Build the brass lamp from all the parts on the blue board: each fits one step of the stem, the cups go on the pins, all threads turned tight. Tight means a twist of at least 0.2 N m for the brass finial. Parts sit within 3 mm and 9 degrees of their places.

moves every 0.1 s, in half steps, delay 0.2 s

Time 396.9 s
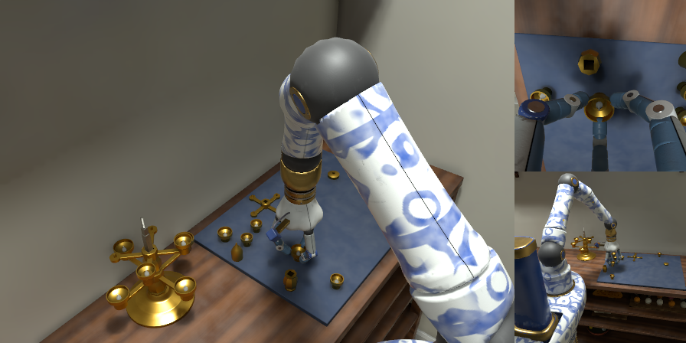C537 R512678423500600500455500589029t500476646i518511646m480511646e518557369

R408458501500408500500
R412462499500408500500
R418466498500408500500e491506499
R420466500500408500500
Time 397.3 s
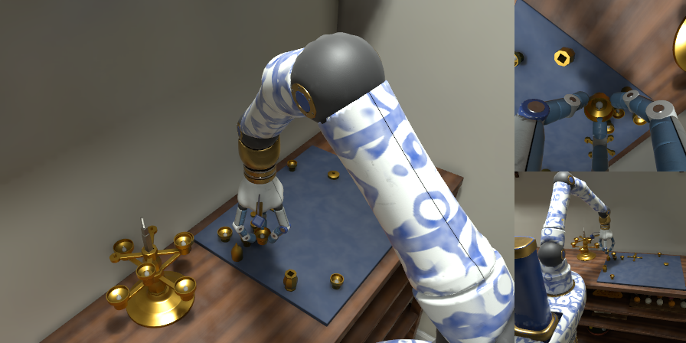C537 R493667424500600500411500546029t500476646i518511646m480511646e518554364

R420466500500408500500i488492494m514494494
R421466501502408501500
R421468501502408501500
R417466500503408500500
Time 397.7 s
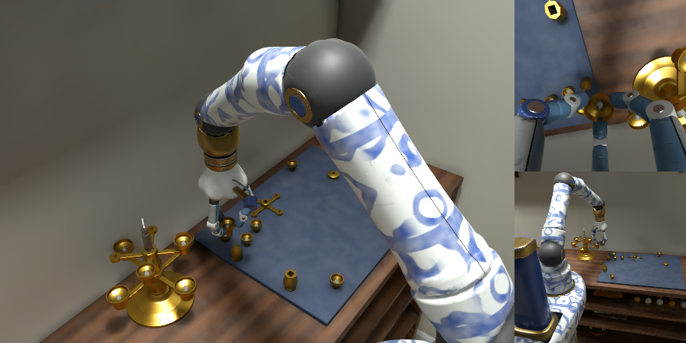C537 R476659423500600500402500480029t500476646i519511646m480511646e516556365

R411464501503408500500
R407462500502410501500
R404470501500416500500
R405482499502428501500
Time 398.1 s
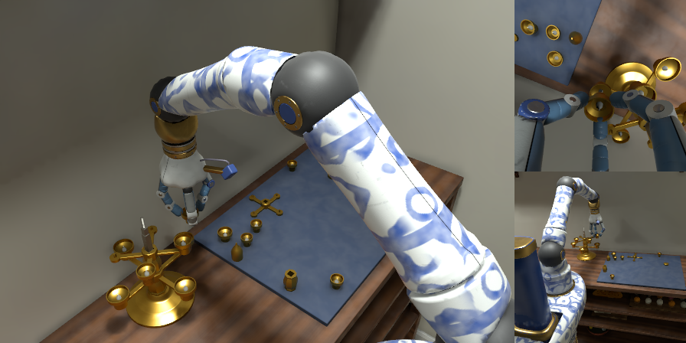C537 R461653424499600501431501428029t500476646i519510646m481511646e513561368

R431506498502456501500
R464522499
R487520501
hold
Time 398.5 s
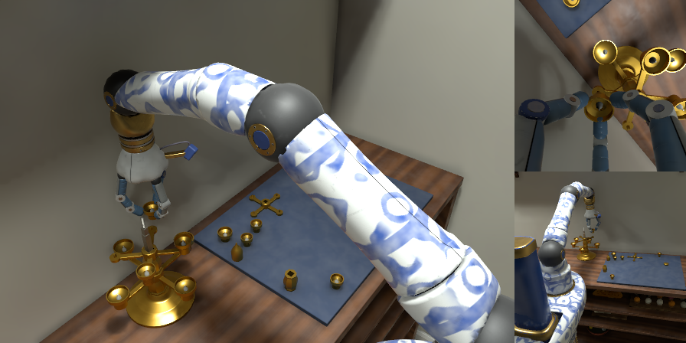C537 R442650424499600501475501403029t500476646i519510646m481511646e505572373

hold
hold
R500502500500500500500
R500506500
